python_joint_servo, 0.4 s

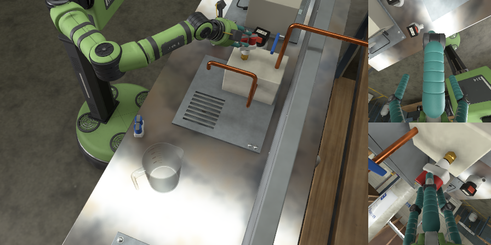R joints 96 38 -90 92 91 -39 96, 626 -28 1118, 51 63 -59, -40 -44 -81, 31. L joints 145 19 -117 77 140 -98 49, 443 96 1277, 0 0 -100, 0 -100 0, 102. Torso joints 753. Camera 751 -907 1958, -19 50 -85, 93 37 1
right.servo_j([1.672, 0.672, -1.578, 1.607, 1.595, -0.687, 1.676])
right.gripper.move(0.031)
left.servo_j([2.527, 0.335, -2.048, 1.346, 2.444, -1.718, 0.853])
left.gripper.move(0.102)
torso.move(0.753)

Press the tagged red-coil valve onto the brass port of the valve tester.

right.servo_j([1.638, 0.672, -1.588, 1.607, 1.568, -0.658, 1.676])
right.gripper.move(0.000)
left.servo_j([2.521, 0.333, -2.049, 1.337, 2.442, -1.719, 0.848])
